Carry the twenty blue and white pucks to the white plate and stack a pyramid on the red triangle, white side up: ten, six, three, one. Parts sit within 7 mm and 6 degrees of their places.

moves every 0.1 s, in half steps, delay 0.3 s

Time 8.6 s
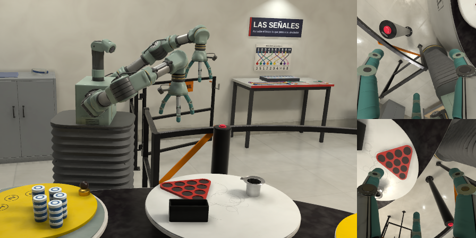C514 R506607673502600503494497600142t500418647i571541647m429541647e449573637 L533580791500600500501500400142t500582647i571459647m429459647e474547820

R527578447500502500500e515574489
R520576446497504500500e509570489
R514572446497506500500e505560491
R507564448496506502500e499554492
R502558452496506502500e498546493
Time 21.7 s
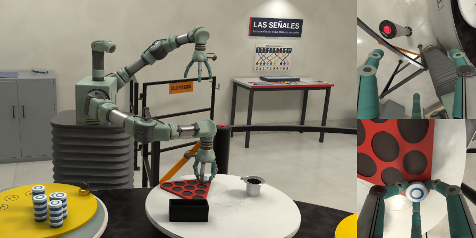C514 R537677667499600500525500597041t500472646i525514646m475514646e469615647 L533580791500600500501500400142t500582647i571459647m429459647e474547820

Ri501501500
R497496500m499501500
R497484500
R497464500m498501501
R494430500
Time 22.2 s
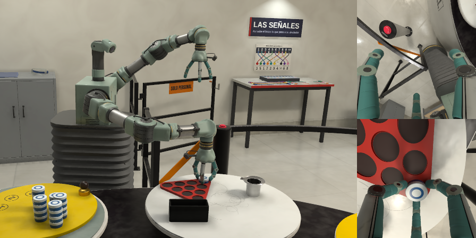C514 R537677667499600500525500597045t500469646i527515646m474515646e469615647 L533580791500600500501500400142t500582647i571459647m429459647e474547820

R484404497m499500500
R464390487t500499500
R440396475t500497500i502502500m498501500
R415420461
R397448451
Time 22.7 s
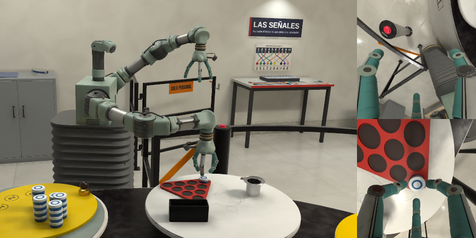C514 R535661666499600500525500597047t500469646i527515646m472516646e467607644 L533580791500600500501500400142t500582647i571459647m429459647e474547820

R384472445
R379488444
R379494444i501500500
R380496447
R380496447
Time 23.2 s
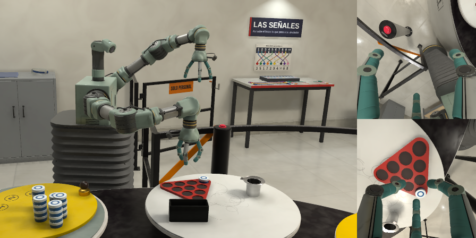C514 R512650654500600500525500597052t500466646i529517646m470517646e446602629 L533580791500600500501500400142t500582647i571459647m429459647e474547820

R379496444
R379496444
R379496444500500500500
R379496444
R379498444e375510498
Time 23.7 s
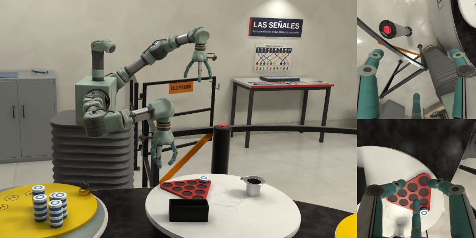C514 R484650641500600500525500597052t500466646i530517646m470517646e418603620 L533580791500600500501500400142t500582647i571459647m429459647e474547820

R379498444e379510506
R381496445e381510516
R381496445e385506523
R379496444e387502530
R379496444e391496535
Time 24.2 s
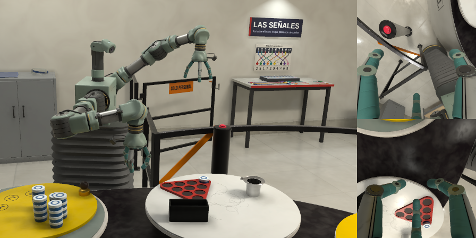C514 R456650627500600500525500597052t500466646i530517646m470517646e387605620 L533580791500600500501500400142t500582647i571459647m429459647e474548820

R379496444e397490543
R379498444e406488546
R379498444e411488548
R379496444e421484549
R379496444e429480549
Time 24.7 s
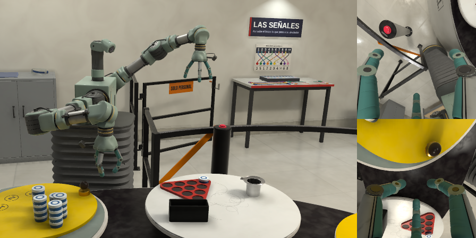C514 R428650614500600500525500597052t500466646i530517646m470517646e361605629 L533580791500600500501500400142t500582647i571459647m429459647e474547820

R379496444e440480546
R379496444e447484544
R381496445e456484539
R384498448e468480531
R396498453e476482525
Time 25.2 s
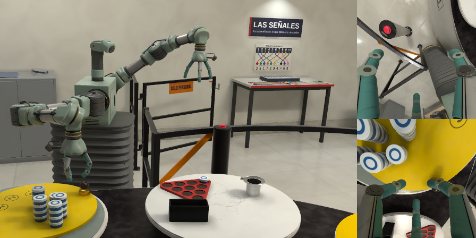C514 R401650600500600500525500597052t500466646i530517646m470517646e344601641 L533580791500600500501500400142t500582647i571459647m429459647e474548820

R412496459e484486518
R435494471e491490511
R457496482e496496505
R480498493
hold
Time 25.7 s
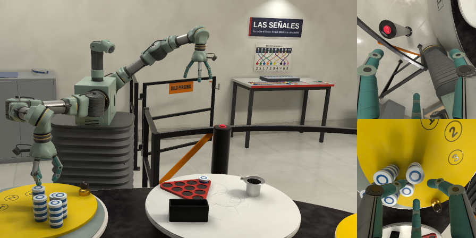C514 R378649589500600500525500597052t500466646i530517646m470517646e338597647 L533580791500600500501500400142t500582647i571459647m429459647e474548819

hold
hold
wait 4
R499516504
R498534506
R498542506
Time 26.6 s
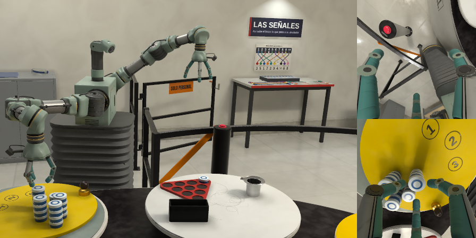C514 R376650588500600500525500597052t500466646i530517646m470517646e338597647 L533580791500600500501500400142t500582647i571459647m429459647e474548820

R497536503
R499524502
R499514502
hold
hold
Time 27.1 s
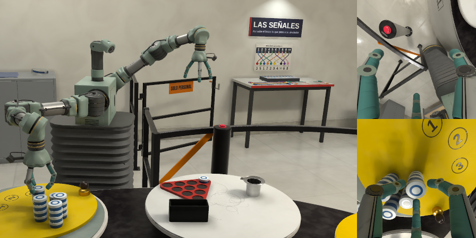C514 R376658589500600500525500597052t500466646i530517646m470517646e337602647 L533580791500600500501500400142t500582647i571459647m429459647e474548820

hold
Rt500507500i493497500m507496500
Rt500511500i490495500m510495500
Rt500502500i498499500m501500500
Rt500502499i496497498m505497498
Rt500506497i490494496m510494495
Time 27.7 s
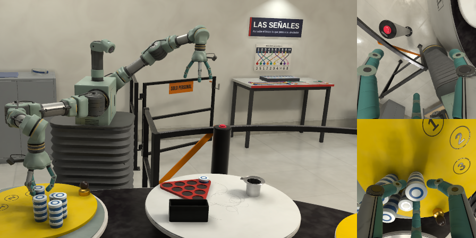C514 R376659589500600500525500597043t500471646i526515646m474514647e337603647 L533580791500600500501500400142t500582647i571459647m429459647e474548820

Rt500510496i487492494m514492494
R497490503i488493495m512493495
R500478503
R513468509
R537464518
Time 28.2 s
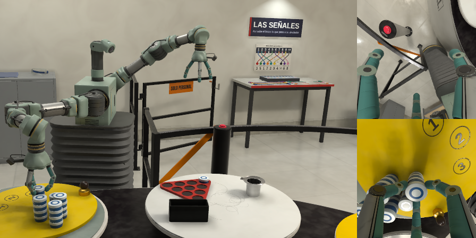C514 R376658589500600500525500597040t500472646i524514646m476514646e337603647 L533580791500600500501500400142t500582647i571459647m429459647e474548820

R566468530e518494482
R591476541e525508474
R607486547
R614492548
R616496549501500498500
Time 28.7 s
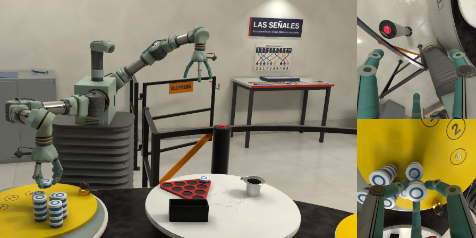C514 R387652593500600500525500597040t500472646i524514646m476514646e340600645 L533580791500600500501500400142t500582647i571459647m429459647e474548820

R615496551
R615496551e570520449
R613496550
R614496548
R615496551
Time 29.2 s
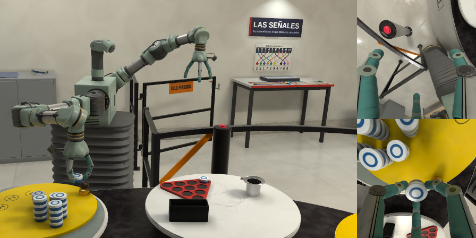C514 R414651604499600500525500597040t500472646i524514646m476514646e352603635 L533580791500600500501500400142t500582647i571459647m429459647e474547820

R615498551e599512456
R615498551m511492496e607510458
R616496549e611508463
R615496551e615502470
R615496551
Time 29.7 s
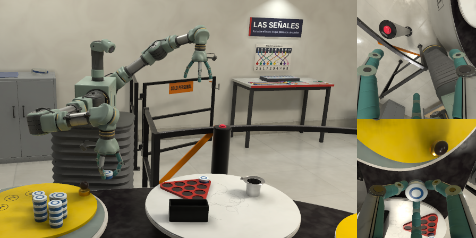C514 R441651615500600500525500597040t500472646i524514646m476514646e373606624 L533580791500600500501500400142t500582647i571459647m429459647e474548820

R613496550
R613496550
R613496550
R615496551
R616496549
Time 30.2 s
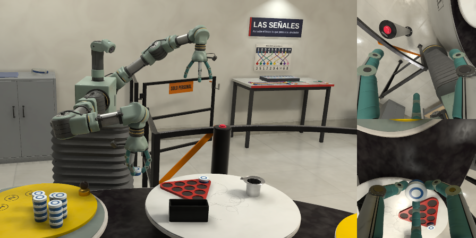C514 R469651626499600500525500597040t500472646i524514645m475513646e400605619 L533580791500600500501500400142t500582647i571459647m429459647e474548820

R615496551
R615496551
R615496551e621490538
R613498550e620490545
R613500550e616490552
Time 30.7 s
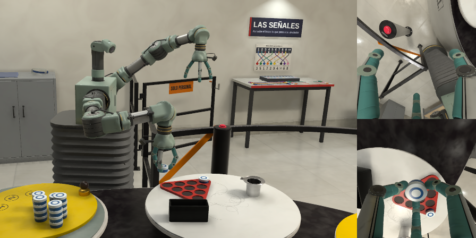C514 R496651638499600500525500597040t500472646i524514645m475513646e428603622 L533580791500600500501500400142t500582647i571459647m429459647e474547820

R613508550
R607518547
R597536544
R576550534
R547562522
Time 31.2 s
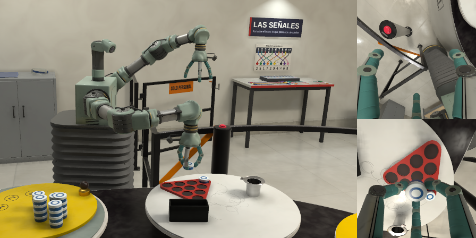C514 R523653649499600501525500597040t500472646i524514645m475513646e454602634 L533580791500600500501500400142t500582647i571459647m429459647e474547820

R519558511i490493496
R502544504
R497524503
hold
hold
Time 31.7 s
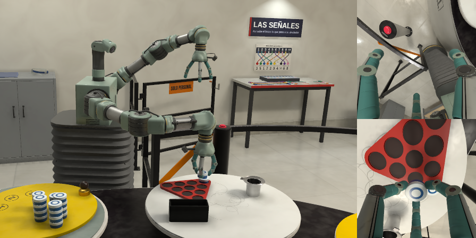C514 R534666653499600500525500597040t500471646i524514645m475513646e464608641 L533580791500600500501500400142t500582647i571459647m429459647e474547820

R499496502
hold
hold
R497510500
R497524497
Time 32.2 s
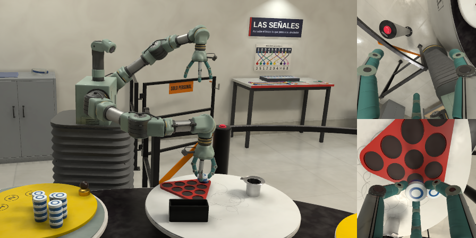C514 R534668653500600500525500597040t500471646i524514645m476513646e464609641 L533580791500600500501500400142t500582647i571459647m429459647e474547820

R497534497
R497532500
R499524502498500499500
R497518503
R496510502
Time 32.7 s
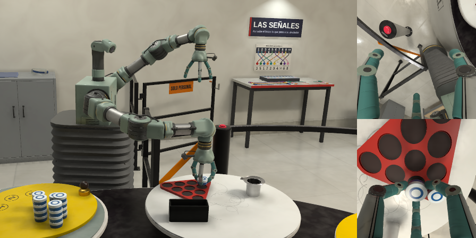C514 R534673653500600500525500597040t500471646i524514645m476513646e464612641 L533580791500600500501500400142t500582647i571459647m429459647e474547820

R496506502t500507498i492494497m508494497
Rt500503499i497498499m503498499
Rt500499500i501500500m499500500
Rt500498500i502501500m498501500
hold
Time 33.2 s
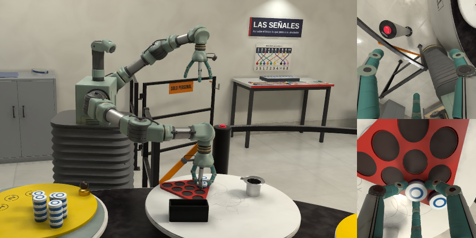C514 R534677653500600500525500597041t500471646i525514646m475513646e464613641 L533580791500600500501500400142t500582647i571459647m429459647e474547820

Ri501501500
R499496502
R499484502
R497466503m499501500
R494432500
R485406495
R467392483500502500500m499501500
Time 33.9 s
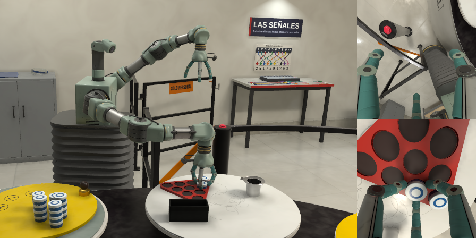C514 R534676652500600500525500597045t500469646i527515646m474514646e464612641 L533580791500600500501500400142t500582647i571459647m429459647e474547820

R448396469t500497501i503502501m497502501
R424420451
R407446439500502500500
R395472431m499501500
R392486429502504501500
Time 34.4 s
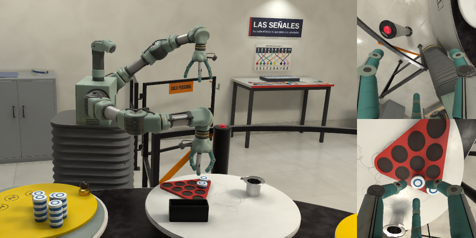C514 R528655648501600500526500597049t500468646i528516646m472516646e456602635 L533580791500600500501500400142t500582647i571459647m429459647e474547820

R392494429
R391496430499504502500
R391496430
R390496429499504502500
R391496428
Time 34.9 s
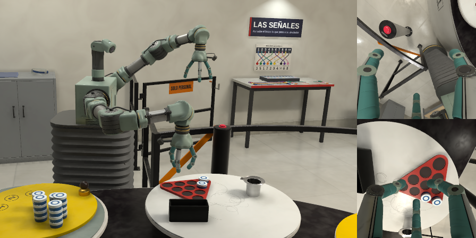C514 R504650632501600500528500596052t500466647i529517647m470517647e432602623 L533580791500600500501500400142t500582647i571459647m429459647e474547820

R391498428502504501500
R392498429
R392498429500504500500
R392496429e414512502
R392496429e420514508
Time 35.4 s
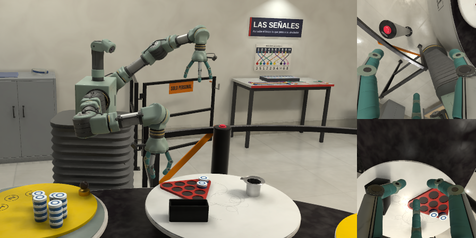C514 R479650615500600500531500595052t500466647i529517647m470517647e407604619 L533580791500600500501500400142t500582647i571459647m429459647e474547820

R392496429500504500500
R392496429
R391496428499504502500
R390496429
R391496428499504502500e449494514
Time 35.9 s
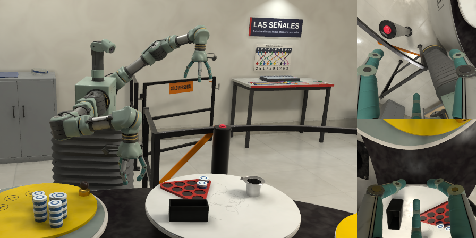C514 R455650598501600500533499594052t500466647i529517647m470517647e387606620 L533580791500600500501500400142t500582647i571459647m429459647e474548820

R392498429e457498513
R392498429e464496511
R392498429500502500500e471490512
R392496429e479486509
R395496431499504502500e492488506
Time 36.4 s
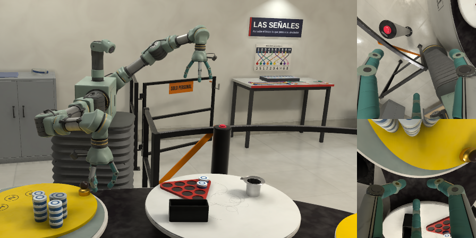C514 R430650580500600500535500594052t500466647i529517647m470517647e374605623 L533580791500600500501500400142t500582647i571459647m429459647e474548820

R405496439
R421498451
R443496465
R463496479
R481496492
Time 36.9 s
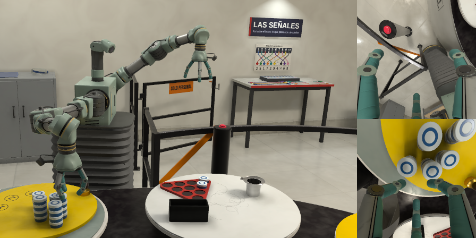C514 R406650564500600501537499593052t500466647i529517647m470517647e371602624 L533580791500600500501500400142t500582647i571459647m429459647e474548819

hold
hold
R499498502
hold
R499500502
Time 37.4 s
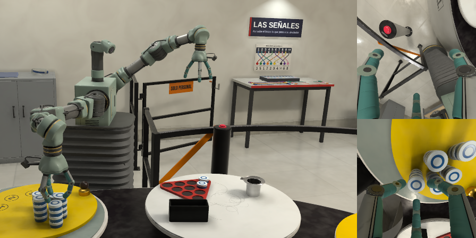C514 R400650560500600500537500593052t500466647i529517647m470517647e372601624 L533580791500600500501500400142t500582647i571459647m429459647e474548819

R499514502498500499500
R500528503
R499536504
R497532503
R497522503
R499512502
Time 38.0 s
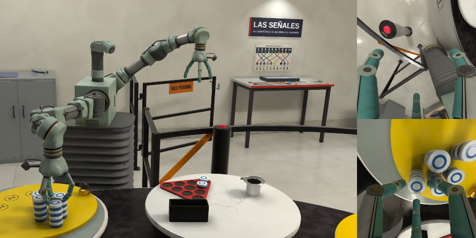C514 R400654560500600499537501593052t500466647i529517647m470517647e371604624 L533580791500600500501500400142t500582647i571459647m429459647e474548819

hold
hold
hold
Rt500509500i493496500m507496500
Rt500502499i498499499m502499499
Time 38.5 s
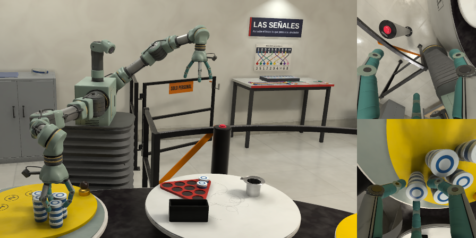C514 R400659560500600499537500593052t500466647i529517647m470517647e371606624 L533580791500600500501500400142t500582647i571459647m429459647e474548819

Rt500506498i493496498m507496498
Rt500501500i499500500m504498500
Rt500499501i501501501m500500501
Rt500502499i496498499m503498499
Rt500507497i490494496m508495496
R497498503t500511496i486492494m513493494
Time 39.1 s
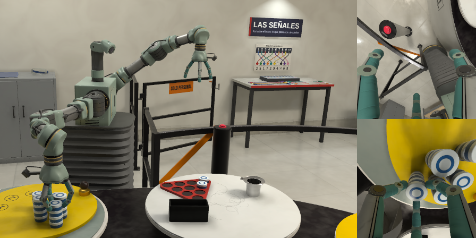C514 R400659560500600499537500593044t500470647i527515647m474515647e371606624 L533580791500600500501500400142t500582647i571459647m429459647e474548819

R497490503i488493495m512494495
R497476503m511494496
R502460504
R508448509
R527448521e508482497
R555456537
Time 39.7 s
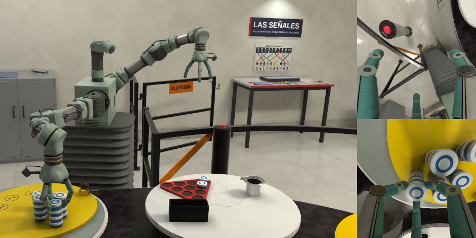C514 R400656560500600499537501593040t500472646i524514646m476514645e371604624 L533580791500600500501500400142t500582647i571459647m429459647e474548819

R582470552
R600484562
R606490567
R610494568501500498500e539516486
R609496570
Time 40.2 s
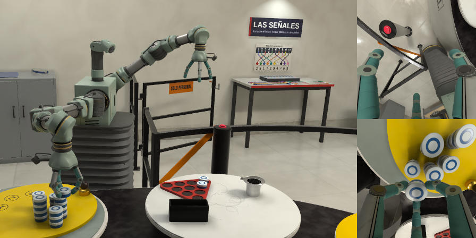C514 R412647567500600499537501593040t500472646i524514646m476514645e372601624 L533580791500600500501500400142t500582647i571459647m429459647e474548820

R607496568
R607496568
R610496568
R610496568
R609496567
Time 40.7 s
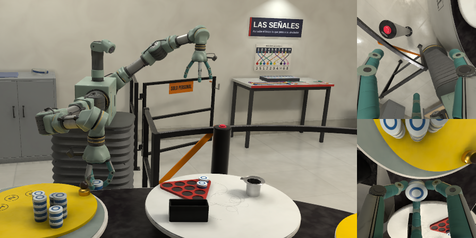C514 R437647582500600499537501593040t500472646i524514646m476514645e382603621 L533580791500600500501500400142t500582647i571459647m429459647e474548820

R607496568
R607496568
R607496568
R609496567
R609496567
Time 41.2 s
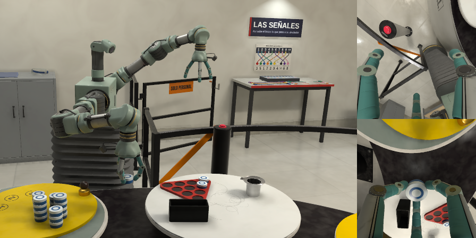C514 R463647597500600499537500593040t500472646i524514646m476514645e400604619 L533580791500600500501500400142t500582647i571459647m429459647e474548820

R609496567e606494515
R607496568e607490520 Le504500501
R609494570e608490527
R607496568e613494534
R607498568e612496541
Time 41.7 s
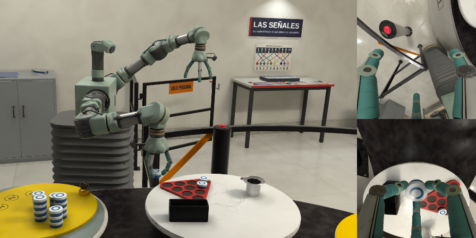C514 R489647613500600500537500593040t500472646i524514646m476514645e423603620 L533580791500600500501500400142t500582647i571459647m429459647e474547821

R607504566
R606514567
R598532563
R587552556
R563568541m510493496
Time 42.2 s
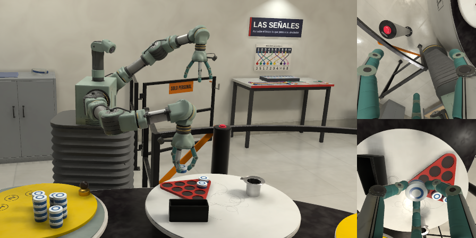C514 R515648628500600500537500593040t500472646i524514646m476514645e448602630 L533580791500600500501500400142t500582647i571459647m429459647e474548820

R536576526
R514568512
R502548504
R499526502
hold
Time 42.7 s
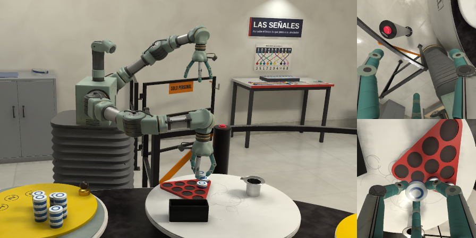C514 R531662638500600500537500593040t500472646i524514646m476514645e460609638 L533580791500600500501500400142t500582647i571459647m429459647e474547820

hold
hold
hold
hold
hold
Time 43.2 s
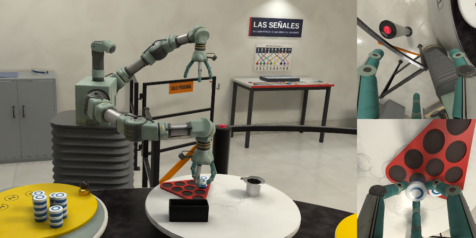C514 R532668638500600500537500593040t500472646i524514646m476514645e460611638 L533580791500600500501500400142t500582647i571459647m429459647e474547820

hold
R496494502
hold
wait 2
R495512506
R495528509
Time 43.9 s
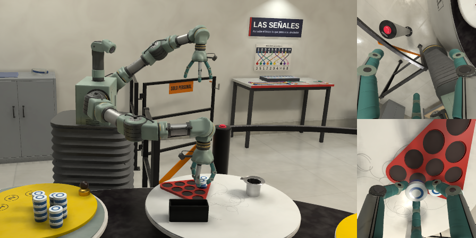C514 R532667638500600500537500593040t500472646i524514646m476514645e460611638 L533580791500600500501500400142t500582647i571459647m429459647e474547820

R495536509502500501500
R496532505
R497524503i489492496
R496518502
R497510503
R496506502t500507498i492494497m508495498
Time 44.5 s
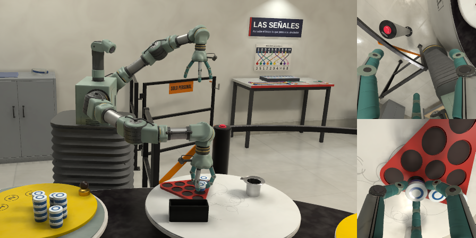C514 R531674638500600500537500593040t500472646i524514646m476514645e460615638 L533580791500600500501500400142t500582647i571459647m429459647e474547820

R497502503t500502499i497498499m503498499
Rt500499500i501500500m499500500
Rt500498500i502501500m498501500
hold
Rt500499500
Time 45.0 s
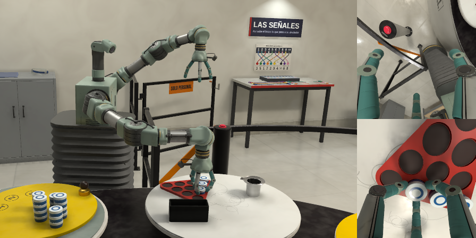C514 R531677639500600500537500593041t500471646i525514646m475514646e460616639 L533580791500600500501500400142t500582647i571459647m429459647e474547820

R497496500
R496484502t500499500
R496468502
R494436500498498499500
R489410498498496499500
R469394490500494500500i501501500m499501500
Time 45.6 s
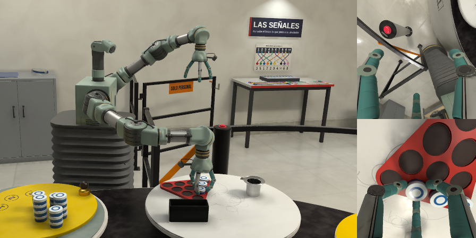C514 R531676639500600500537500593045t500469646i526515646m473515646e460615638 L533580791500600500501500400142t500582647i571459647m429459647e474548820

R449398480500490500500t500498500i503502500m497502500
R422418465500488500500t500497501i503502501m497502501
R403442456500486500500
R391468449502486501500
R387484448502486501500
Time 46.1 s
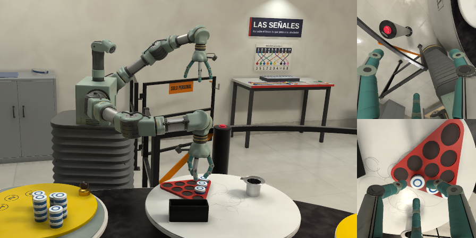C514 R525656636501600500533500595049t500468646i528516646m472516646e452604632 L533580791500600500501500400142t500582647i571459647m429459647e474547820

R384492448502486501500
R384496448499484502500
R384496448499484502500
R385498449500484500500
R384498448500484500500
